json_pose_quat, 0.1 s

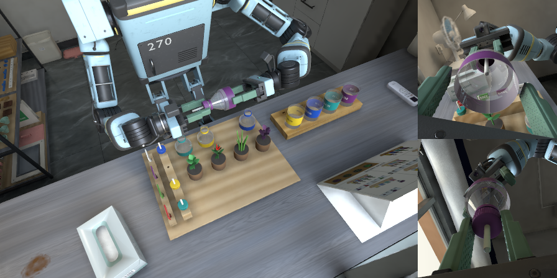R 467 -27 290, 1 100 1, -100 1 1, 32. L 467 63 289, 0 -100 -2, -86 2 -51, 81. Base. Camera 960 -186 841, -56 18 -81, 40 91 -7
{"right": {"position": [0.467, -0.027, 0.290], "rotation": [0.504, -0.494, 0.500, 0.502], "gripper": 0.032}, "left": {"position": [0.467, 0.063, 0.289], "rotation": [0.348, 0.354, -0.622, 0.606], "gripper": 0.081}, "base": [0.000, 0.000, 0.000]}

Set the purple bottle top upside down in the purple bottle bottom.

{"right": {"gripper": 0.028}, "left": {"position": [0.467, 0.058, 0.289], "rotation": [0.349, 0.354, -0.621, 0.606], "gripper": 0.078}}
